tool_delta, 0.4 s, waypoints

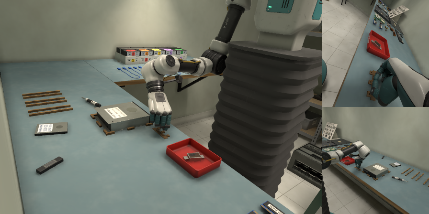R 43 411 745, 2 100 -5, 33 -5 -94, 0, tips 17 39 106, 19 53 108, 7 44 68, -10 41 61, -20 38 54. Base. Camera 1226, 4 40 92, 100 -9 0

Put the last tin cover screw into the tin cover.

R500501502480496512500t500501500i500499499m500500500r500499500l500501500 B500500500
